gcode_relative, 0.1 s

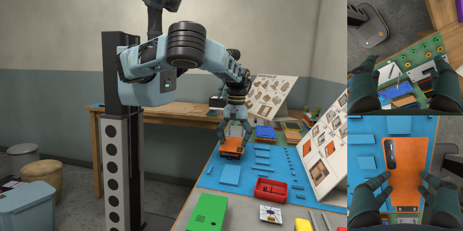R 406 -107 59, 0 -1 -100, -100 0 0, 57, tips 19 -36 131, 19 37 131, -19 37 131, -19 -36 131. L 331 370 154, 0 0 -100, 50 87 0, 112, tips 19 66 131, 19 -66 131, -19 -66 131, -19 66 131. Base. Camera 467 -937 321, -32 92 -21, 94 33 1

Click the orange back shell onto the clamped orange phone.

T1 G91 G1 X-0.5 Y11.2 Z-0.9 A0.0 B0.0 C0.0 S42.5
